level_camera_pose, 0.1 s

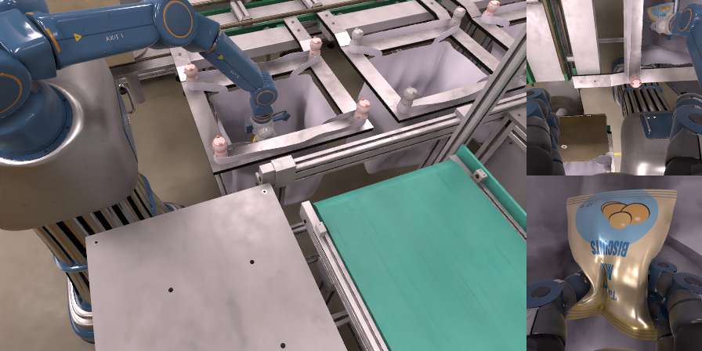R 9 846 730, 1 100 0, 35 0 -94, 36, tips 0 -30 116, 15 31 118, -15 27 117. L -138 399 898, 0 100 0, 35 0 -94, 115, tips 0 72 116, 15 -71 117, -15 -71 117. Camera 1524, 1 81 58, 100 -2 0
R502712432501600500535500406036t500500500i500500500m500500500 L466600475500600500535500406115t500500500i500500500m500500500

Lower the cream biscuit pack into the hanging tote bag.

R502718433501600500535500406034t500501500i500498499 L465606475
